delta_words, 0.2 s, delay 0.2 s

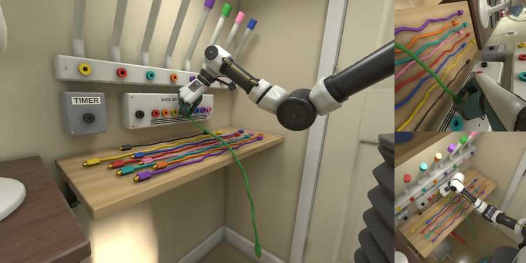R -37 85 745, -22 79 57, -72 26 -64, 3, tips 16 35 124, 16 60 125, 6 45 62, -10 44 55, -22 42 50. Base. Camera 979, 1 20 98, 100 -3 0

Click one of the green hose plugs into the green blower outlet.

R right 2 down 1 away 1 tipaway 0 close 3t503537481i508463478m500500500r500500500l500500500 B500500500
